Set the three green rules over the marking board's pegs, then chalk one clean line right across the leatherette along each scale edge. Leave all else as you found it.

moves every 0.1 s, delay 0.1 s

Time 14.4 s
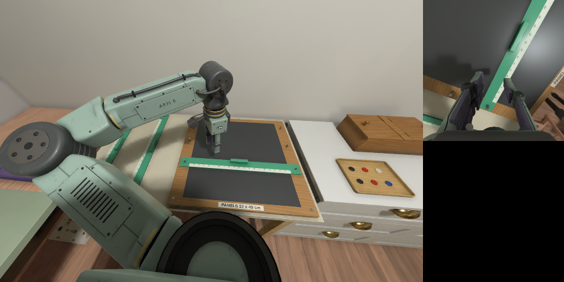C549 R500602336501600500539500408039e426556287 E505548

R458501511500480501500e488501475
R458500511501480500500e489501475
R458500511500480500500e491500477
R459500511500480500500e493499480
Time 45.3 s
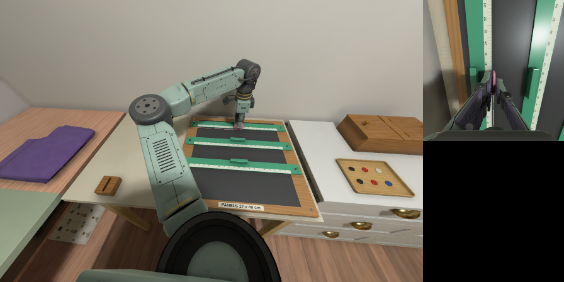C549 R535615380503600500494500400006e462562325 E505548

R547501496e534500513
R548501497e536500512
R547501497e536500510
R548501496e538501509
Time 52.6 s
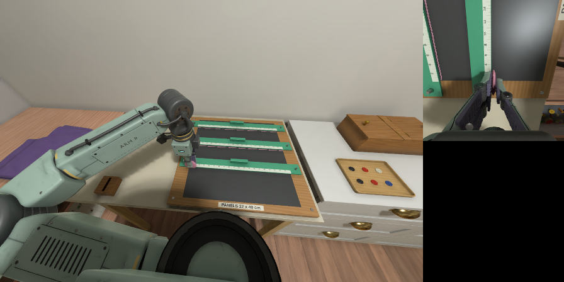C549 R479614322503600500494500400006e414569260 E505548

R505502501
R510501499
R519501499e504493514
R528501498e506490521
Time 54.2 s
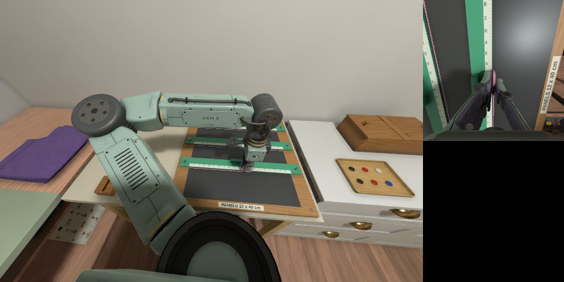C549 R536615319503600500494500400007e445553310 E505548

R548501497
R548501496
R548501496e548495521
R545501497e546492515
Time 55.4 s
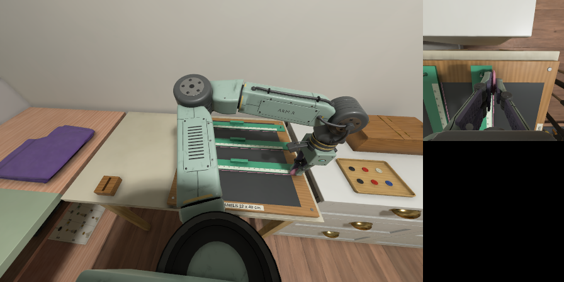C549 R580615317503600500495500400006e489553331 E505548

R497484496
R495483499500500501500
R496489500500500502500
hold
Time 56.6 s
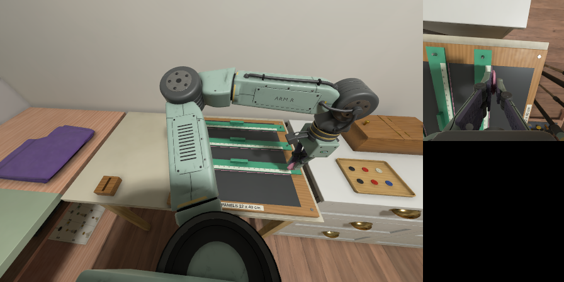C549 R570604317500600500503500400006e483547328 E505548

R446499507500486500500e444503479
R444500507500486500500e444505474
R443500507499485501500e445506470
R443501508499485501500e447507466
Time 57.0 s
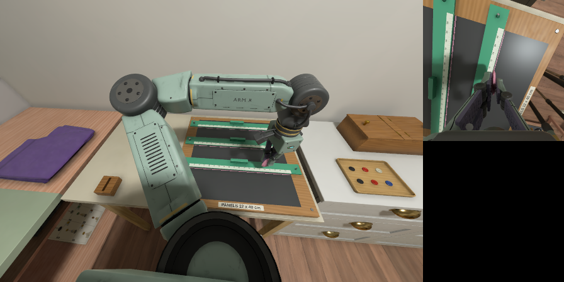C549 R547603319501600500523500403006e459548319 E505548

R445501508500486501500
R443500507500486501500
R443500507500485501500
R445500505500485501500e461510454
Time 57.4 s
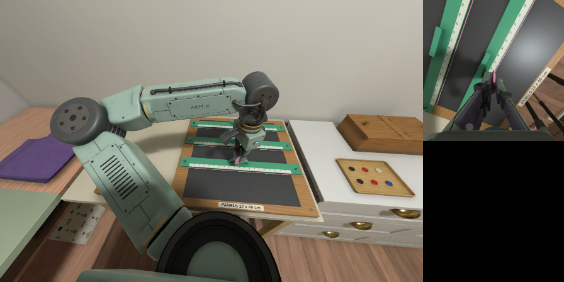C549 R523603321501600500543500410006e438552302 E505548

R445500504500486501500e464510451
R444500501499486500500e469511449
R444500499499485501500e474508448
R443500498500485501500e479495439
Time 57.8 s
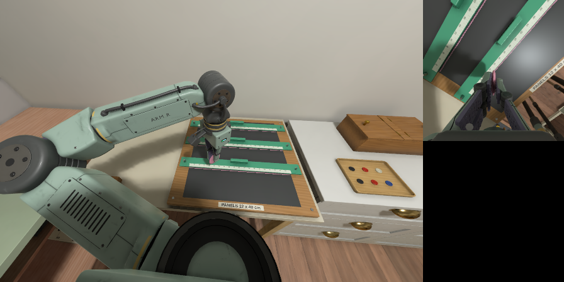C549 R499603322501600500561499421006e423558281 E505548

R445500496500486501500e484494440
R444500493500485501500e487502443
R444500491500485501500e491507447
R445500490500486501500e498494445
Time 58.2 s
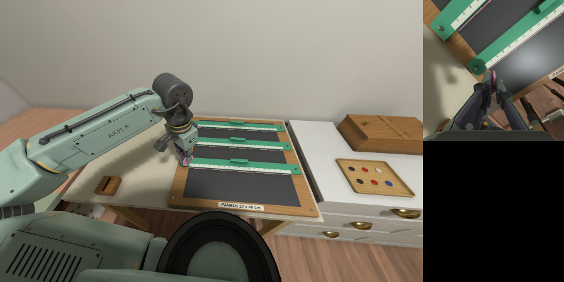C549 R476603319501600500577500436006e416558256 E505548

R446500489500486501500e502491447
R446499489500486501500e502500454
R446499489500486500500e502509462
R444500489500485500500e504506465
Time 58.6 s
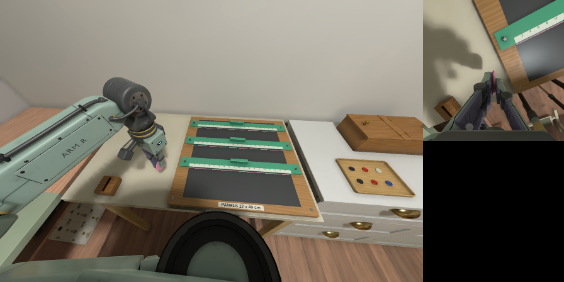C549 R453603314500600500588500453006e416558235 E505548

R446500488500485501500e510488467
R444500489500485501500e511485471
R444500488500486501500e508494478
R445501489500486501500e504503484
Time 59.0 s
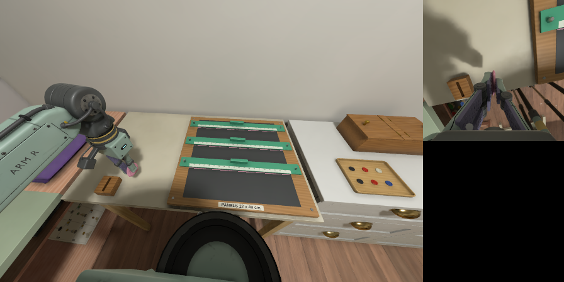C549 R430603308501600500596499473006e420556221 E505548

R446502489500486501500e503504488
R452506490500487501500e501506493
R461512492500489501500e498514496
R477517496e496518500
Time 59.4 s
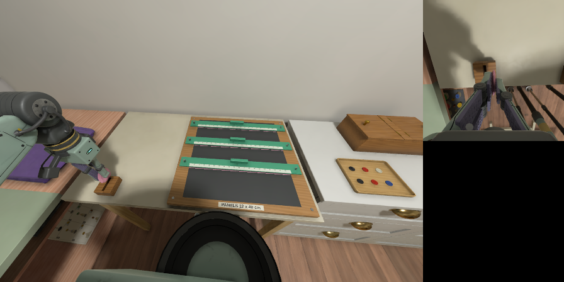C549 R409605303500600500600500493006e421558215 E505548

R493518499500498500500e497514501
R500512501
hold
hold
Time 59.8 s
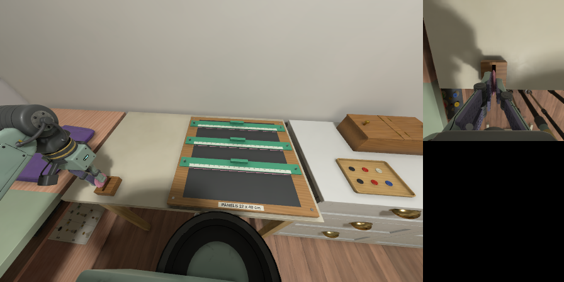C549 R405611302501600500600499496006e420564214 E505548

hold
R501503501
R501507501
R500511500
R500513500e498513500
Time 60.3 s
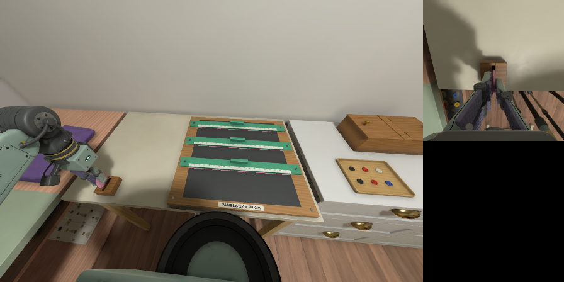C549 R405612302500600500600500496006e420564214 E505548

R500512500e498514500
R500511500
R500506500
hold
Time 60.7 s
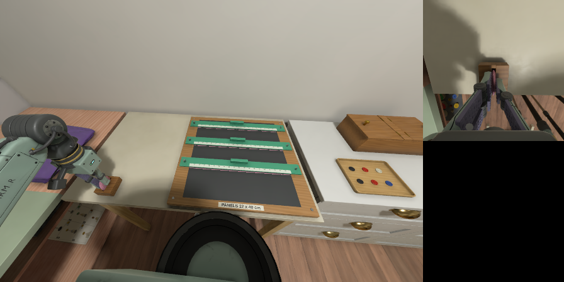C549 R405617302500600500600500496006e419569214 E505548

hold
R500500500500500500517
hold
hold
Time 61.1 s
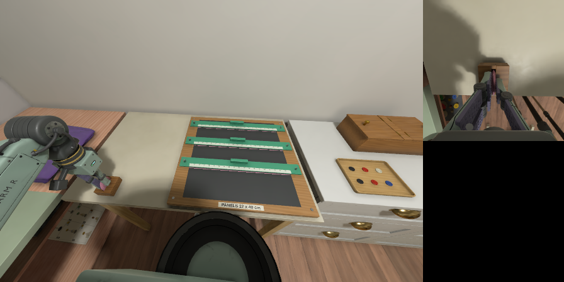C549 R405618302500600500600500496008e419569214 E505548

hold
hold
hold
R500499500500500500516
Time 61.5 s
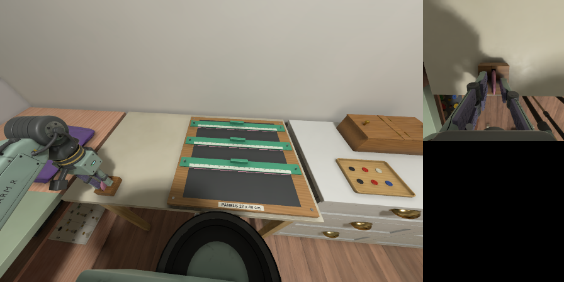C549 R405618302500600500600500496024e419569214 E505548

R500492500
R500482500
R500469500e502480503
R500462500e506465501
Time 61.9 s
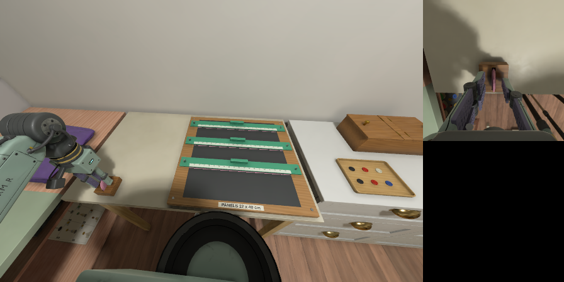C549 R405614302500600500600500496035e419568214 E505548

R500473500e503481502
Re496512505
Re492530508
Re493532507
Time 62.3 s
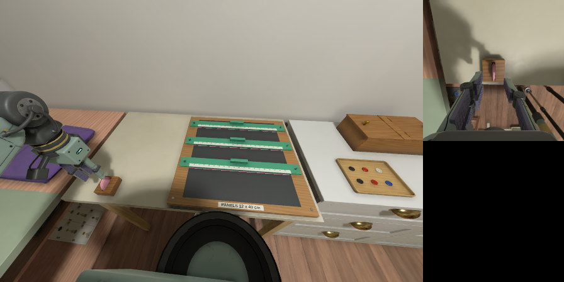C549 R405603302500600500600500496040e420562215 E505548

R500499499500500501520e494529509
R500486492
R499471483499500500500
R498470474e504496489
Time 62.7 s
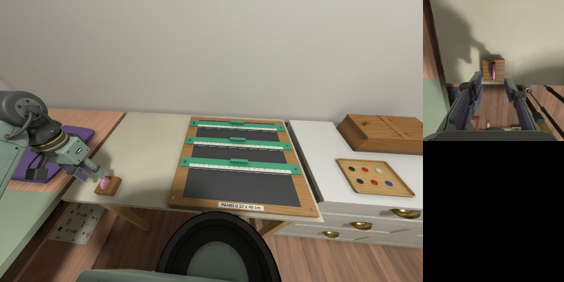C549 R405602301500600500600500496045e418573217 E505548

R498482480
R499496492
hold
R501501500500500500500
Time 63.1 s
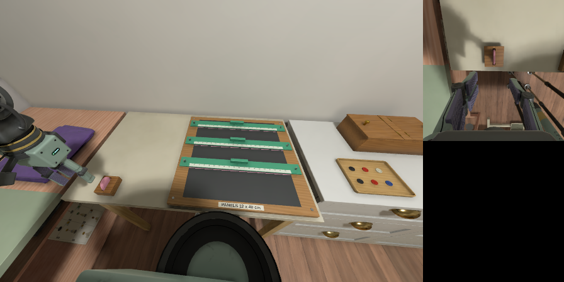C549 R405593294500600500600500496060e419571214 E505548

hold
R500500500
hold
hold
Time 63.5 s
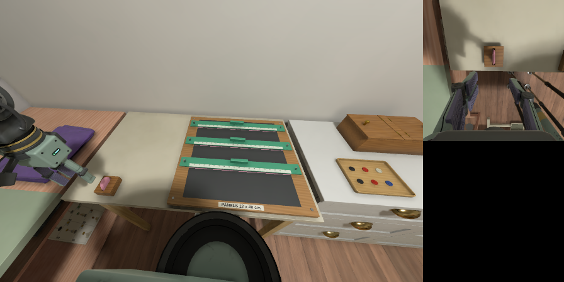C549 R405593294500600500600500496060e419572214 E505548

hold
hold
hold
hold
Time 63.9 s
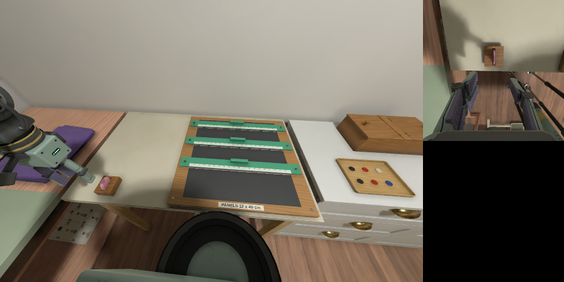C549 R405593294500600500600500496060e419571214 E505548

hold
hold
hold
hold
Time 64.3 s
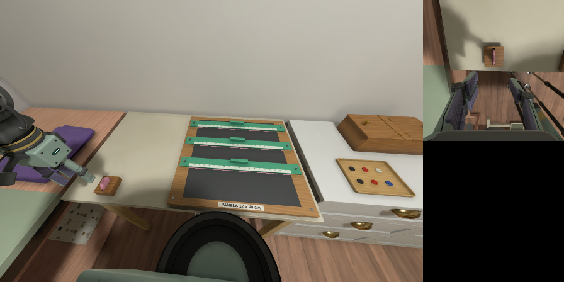C549 R405593294500600500600500496060e419571214 E505548

done
